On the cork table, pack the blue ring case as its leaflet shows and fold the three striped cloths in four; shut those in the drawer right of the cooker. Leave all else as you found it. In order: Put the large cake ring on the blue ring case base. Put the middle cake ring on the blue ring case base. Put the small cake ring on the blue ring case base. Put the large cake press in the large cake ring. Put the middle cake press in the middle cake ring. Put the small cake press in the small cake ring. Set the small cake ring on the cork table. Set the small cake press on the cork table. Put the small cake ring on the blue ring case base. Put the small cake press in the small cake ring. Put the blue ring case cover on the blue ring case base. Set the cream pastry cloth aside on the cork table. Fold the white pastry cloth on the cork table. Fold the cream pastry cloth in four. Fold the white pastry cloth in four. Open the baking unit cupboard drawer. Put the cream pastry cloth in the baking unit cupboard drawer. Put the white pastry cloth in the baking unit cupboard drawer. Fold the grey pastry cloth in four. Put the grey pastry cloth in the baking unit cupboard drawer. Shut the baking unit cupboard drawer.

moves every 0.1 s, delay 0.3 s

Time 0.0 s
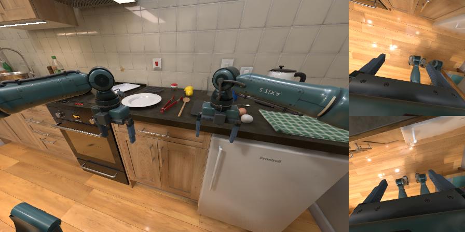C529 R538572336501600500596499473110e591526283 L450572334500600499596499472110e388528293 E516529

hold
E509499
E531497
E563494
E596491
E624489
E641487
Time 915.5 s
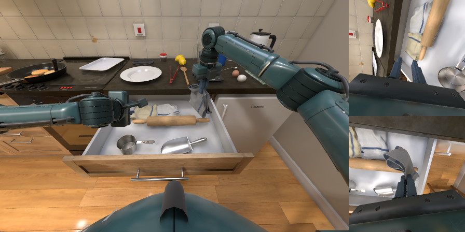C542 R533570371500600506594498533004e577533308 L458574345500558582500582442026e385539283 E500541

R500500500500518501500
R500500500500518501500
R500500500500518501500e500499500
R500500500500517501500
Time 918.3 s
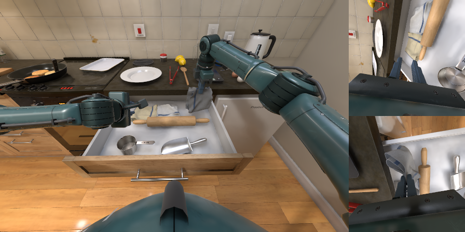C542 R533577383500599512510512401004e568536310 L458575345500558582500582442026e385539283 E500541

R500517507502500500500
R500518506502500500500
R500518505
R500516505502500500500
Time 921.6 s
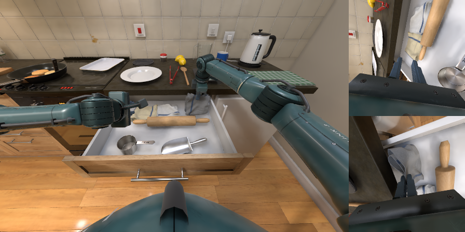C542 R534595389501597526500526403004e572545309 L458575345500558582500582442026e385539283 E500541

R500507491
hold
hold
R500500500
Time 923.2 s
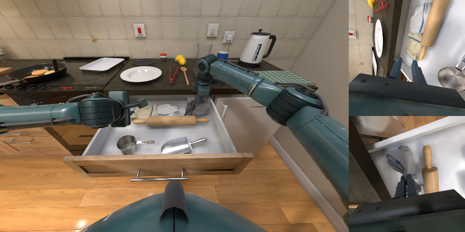C542 R533590382500598521501521402004e577545308 L458575345500558582500582442026e385539283 E500541

R500481498497492498500
R500483497497492499500
R500486496498490499500
R500489496498486498500
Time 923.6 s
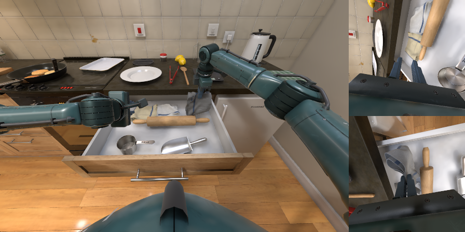C542 R533582381500599516511516402004e574540309 L458575345500558582500582442026e385539283 E500541

R500492495498484498500e500493500
R500493495498484498500e503492498
R501494494499484498500
R500494494499483498500
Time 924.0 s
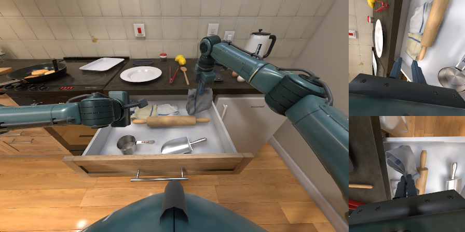C542 R533576380500599512531512406004e572536309 L458574345500558582500582442026e385539283 E500541

R500495494498483498500
R500493494498484498500
R500494494499484499500
R500495495499483498500
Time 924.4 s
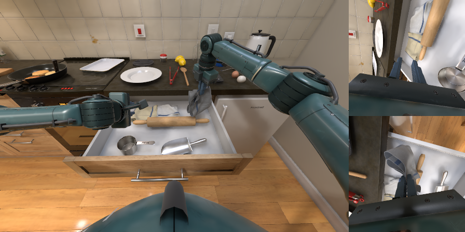C542 R533575377500599510554509416004e574535309 L458576345500558582500582442026e385540283 E500541

R500496496499483498500
R500497496499483498500
R501499496499483499500
R501500497499482499500
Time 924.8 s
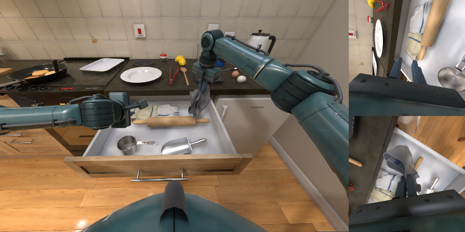C542 R533572375500600509573506431004e574534309 L458576345500558582500582442026e385540283 E500541

R500500497500482499500
R500500497500482499500
R501500497500482498500
R501499497499483498500
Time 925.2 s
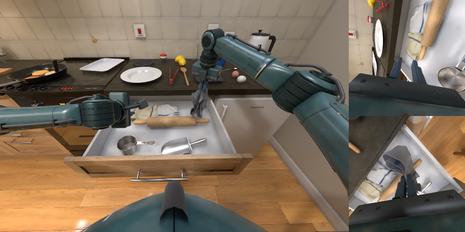C542 R534572374500600508586504450004e575535309 L458576345500558582500582442026e385540283 E500541

R501499497499483499500
R500499497500482499500
R501500497500482499500e504496499
R501500498500483498500
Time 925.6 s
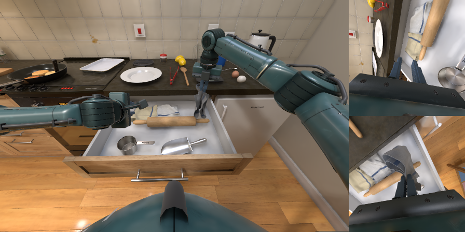C542 R534572372500600507597502476004e577535308 L458576345500558582500582442026e385540283 E500541

R500499499500483498500
R500500499500482499500
R501500499500482499500
R501500499501482498500
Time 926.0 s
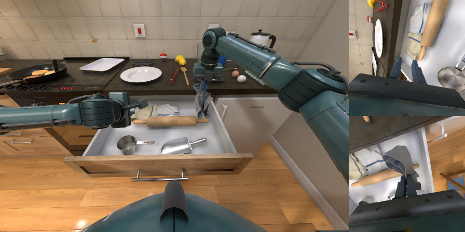C542 R534571371500600507600499502004e578533308 L458575345500558582500582442026e385539283 E500541

R501500500501483498500
R501500500501483499500
R501500500501482499500
R501500500501482498500
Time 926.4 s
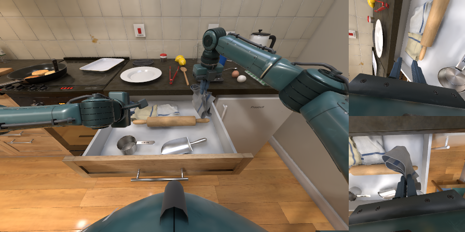C542 R534571371501600508596497528004e579534308 L458575345500558582500582442026e385539283 E500541

R500500500500483498500
R501500500500483499500
R501500500501482499500
R501501501501482498500
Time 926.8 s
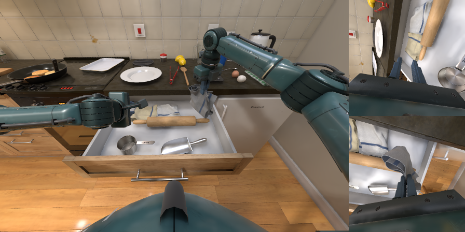C542 R535571371501600509587495549004e580534307 L458575345500558582500582442026e385539283 E500541

R500501502501483498500
R499501503502483498500
R500501504502483498500e501496499
R500501505502484498500
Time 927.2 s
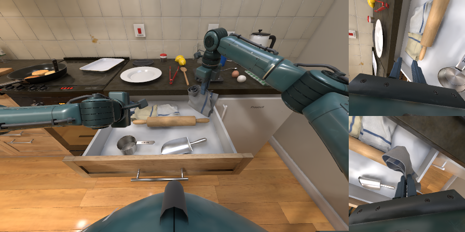C542 R535571371500599510571493570004e580534307 L458575345500558582500582442026e385539283 E500541

R500500505502484498500
R500500505502484498500
R500501504502484497500
R500501504502484497500
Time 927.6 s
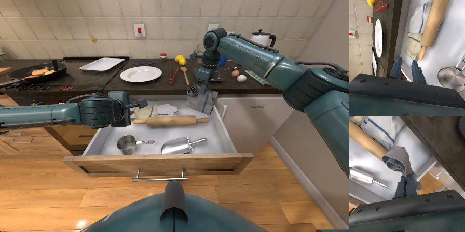C542 R535571373500599513552489585004e580533307 L458575345500558582500582442026e385539283 E500541

R500502505502483498500
R500503505502484498500
R500505505503487498500
R500507505504490498500
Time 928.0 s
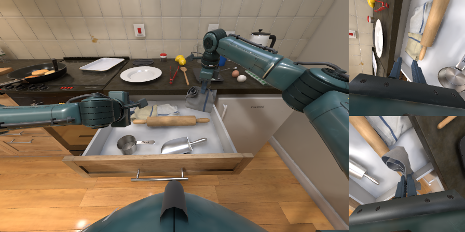C542 R535572375501599516530485594004e580533307 L458575345500558582500582442026e385539283 E500541

R500509506504492498500
R500511506505492498500
R500511506505492498500
R500511505505492499500
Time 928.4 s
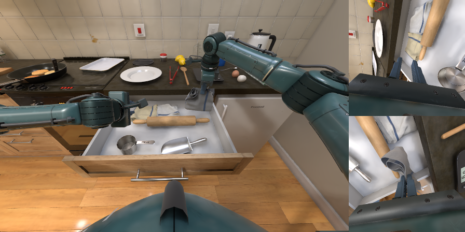C542 R535575378500598521511479597004e581535307 L458575345500558582500582442026e385539283 E500541

R500512504504495499500
R500513502
R500513501502500500500
R500513500
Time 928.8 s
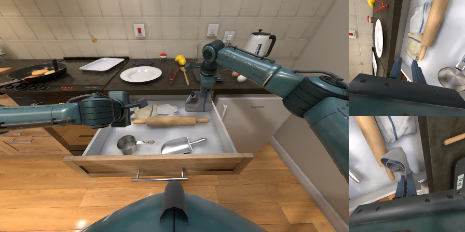C542 R535580380500596528500472596004e583538307 L458575345500558582500582442026e385539283 E500541

R500514500501500500500
R500513500502499500500
R500509500e504500499
Re501497500
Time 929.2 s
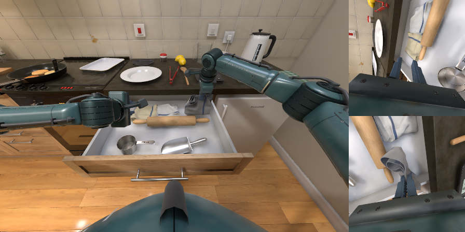C542 R535586380500596529501471596004e584541306 L458575345500558582500582442026e385539283 E500541

hold
R500499500500500500500
hold
hold
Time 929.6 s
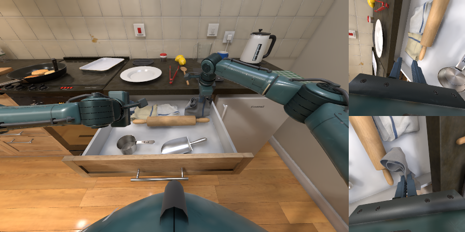C542 R535588380500595531500469595004e585541306 L458575345500558582500582442026e385539283 E500541

hold
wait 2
R500500503
R500500516
R499500531
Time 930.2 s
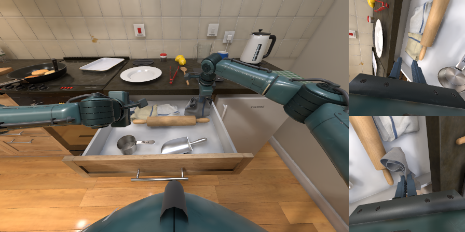C542 R535588380500595531500469595004e585541306 L458575345500558582500582442026e385539283 E500541

R499500539
R500500533
R500500518
R500509500
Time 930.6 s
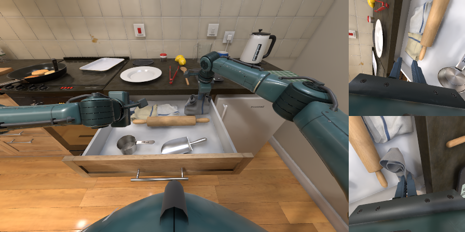C542 R535588391500595530500470595004e574541309 L458575345500558582500582442026e385539283 E500541

R500532482
R501553469
R501545473
R500520487e512507496
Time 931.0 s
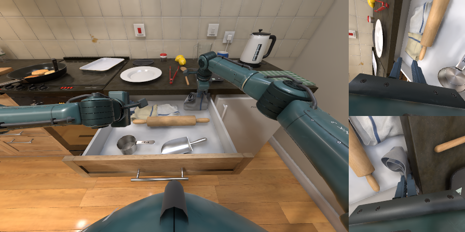C542 R535594392500595531500469595004e573544309 L458575345500558582500582442026e385539283 E500541

R499504497
hold
hold
R500499500
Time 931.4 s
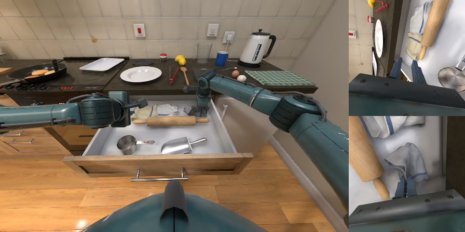C542 R535606385500595531500469595004e580550307 L458575345500558582500582442026e385539283 E500541

R500499500500500500500
hold
hold
hold
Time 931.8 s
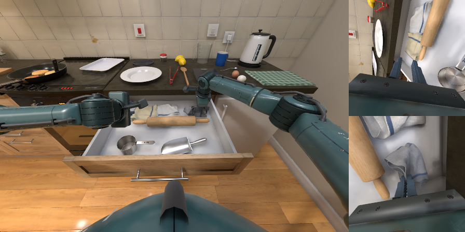C542 R535606385500595531500469595004e580549307 L458575345500558582500582442026e385539283 E500541

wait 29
R500499500 L501501501499500500496
R500494499 L504506505493500500500
R500487498 L507510509488500500496
R500484498 L509512510485500500500
R500485498 L510513510484500500496
R500485498 L510513510484500500500
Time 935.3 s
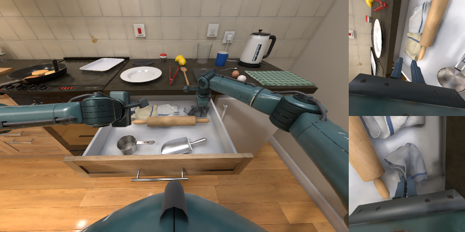C542 R535605385500595531500469595004e580549307 L459576346500561579500579439022e386539284 E500541

R500485497 L509513510484500500497
R500486497 L508513509484500499500
R500487497 L508513509484500499500
R500488497 L508513509486501500500
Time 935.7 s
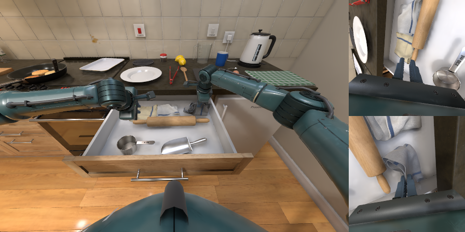C542 R535597384500595531500469595004e582546307 L463582351500579561500561421012e393538292 E500541

R500488498 L507513509487501500497
R500488497 L506514510488500500500
R500489497 L505514510488500500500
R500493498 L505514509488500500500
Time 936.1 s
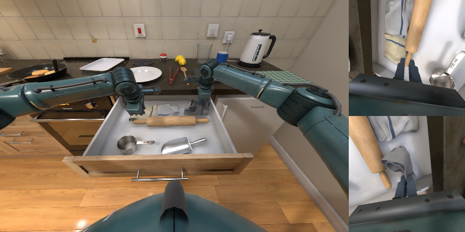C542 R535592382500595531500469595004e583544307 L466587354500590544500544410012e399538296 E500541

L504514509488500500500
L504514510488500500500
L504513510488500500492
L505513509488500500500
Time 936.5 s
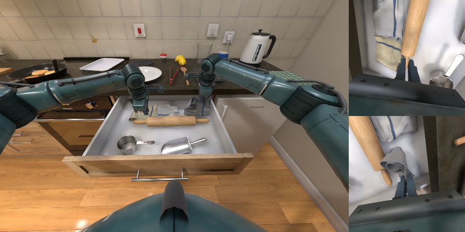C542 R535588381500595531500469595004e583542306 L468593359500597525500525403008e408541302 E500541

L505513508488500500500
L503508505
L501503502498500500500
R500500500
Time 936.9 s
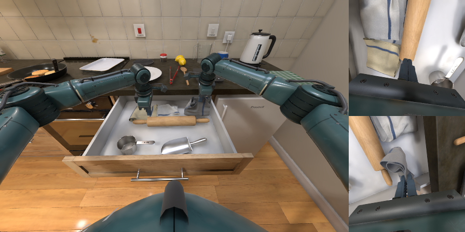C542 R535588381500595531500469595004e583542306 L470598363500600510500510400000e416543305 E500541

hold
hold
hold
hold
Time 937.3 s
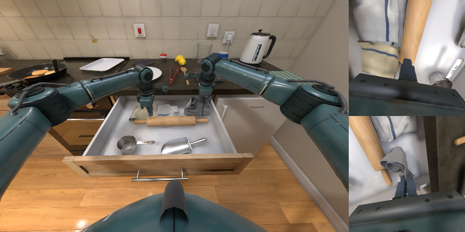C542 R535588381500595531500469595004e583542307 L471600364500600503500503400000e420544307 E500541

L500499499
hold
hold
hold
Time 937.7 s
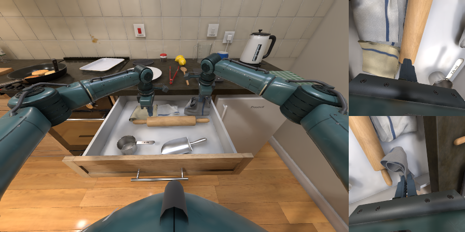C542 R535588381500595531500469595004e583542306 L471600364500600504500504400000e420544307 E500541

hold
L500501500
L501506500
L502511500499500500500e503501501
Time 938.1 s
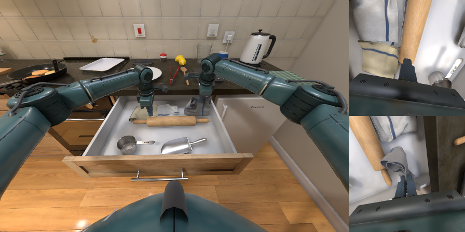C542 R535588381500595531500469595004e583542306 L471600364500600504500504400000e420544307 E500541

Re501496500 L503513500498500500500
L503511501
L502508500
L501506500
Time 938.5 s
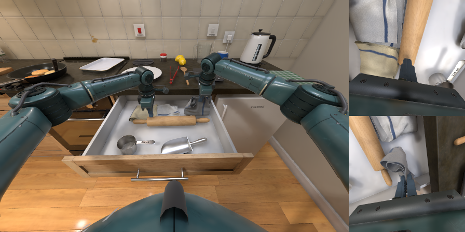C542 R535588381500595530500470595004e583541306 L471603364500600502500502400000e421544307 E500541

L500506500
L500507500
L500509499
L500510499
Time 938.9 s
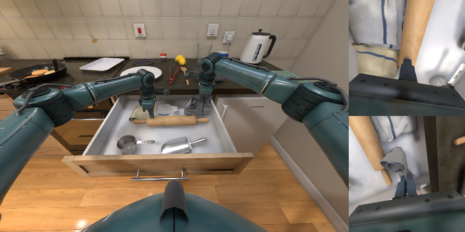C541 R535587382500595531500469595004e584540307 L472605365500600502500502400000e422545308 E500541

hold
hold
hold
L500508498
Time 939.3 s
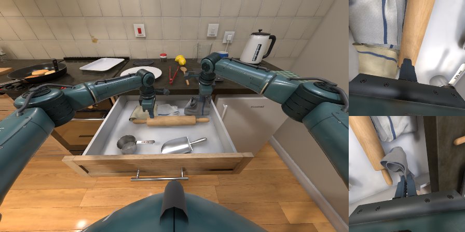C541 R535587382500595531500469595004e583540307 L472605365500600503500503400000e422545308 E500541

L500507498
L500505499
L500503499
hold
hold
